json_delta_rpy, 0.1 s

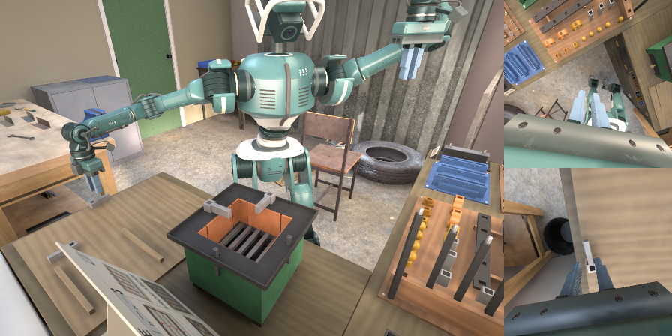R 124 -684 72, 0 0 -100, 68 73 0, 25. L 379 247 451, 0 1 -100, -1 -100 -1, 13. Base. Camera 1016 -297 574, -86 17 -48, 20 98 -2

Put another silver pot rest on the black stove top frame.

{}
